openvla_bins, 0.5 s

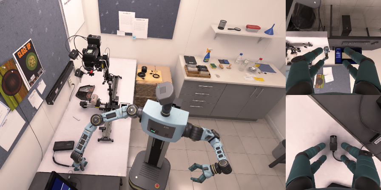R -527 600 1412, -15 66 74, -78 38 -49, 37, tips 18 -27 131, 19 27 131, -19 27 131, -19 -26 131. L 344 550 1158, -83 40 38, 0 68 -73, 50, tips 19 33 131, 19 -33 131, -19 -33 131, -19 33 131. Base. Camera 1461, 8 -72 -68

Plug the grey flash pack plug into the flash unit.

128 128 128 128 128 128 20 128 141 128 128 115 128 128 115 128 128 140 128 128 128 128 128 128 128 115 128 128 128 128 128 128 128 128 128 128 128 128 128 128 128
